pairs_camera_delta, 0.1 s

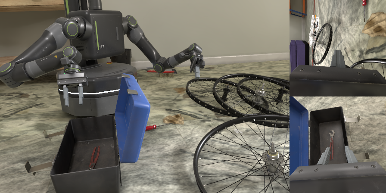R -285 24 851, 12 96 -26, -99 10 -11, 44. L 291 -110 1168, -7 82 -57, -9 56 82, 0. Camera 536, -4 -94 -33

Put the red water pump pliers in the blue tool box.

done
